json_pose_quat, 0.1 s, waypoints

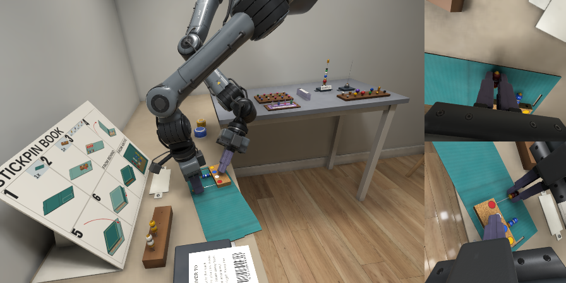R 414 192 36, 68 19 -70, 67 -54 50, 0. L 512 195 18, -16 5 -98, -32 -95 0, 12. Base. Camera 748 651 453, -49 -73 -48, -80 59 -8
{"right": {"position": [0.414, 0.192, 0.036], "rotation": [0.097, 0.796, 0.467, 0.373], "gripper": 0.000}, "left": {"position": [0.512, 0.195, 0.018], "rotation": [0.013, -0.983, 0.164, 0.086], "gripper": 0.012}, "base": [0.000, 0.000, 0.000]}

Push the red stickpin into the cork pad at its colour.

{"right": {"position": [0.413, 0.192, 0.033], "rotation": [0.093, 0.797, 0.468, 0.370]}, "left": {"position": [0.489, 0.206, 0.018], "rotation": [0.013, -0.983, 0.163, 0.086], "gripper": 0.000}}
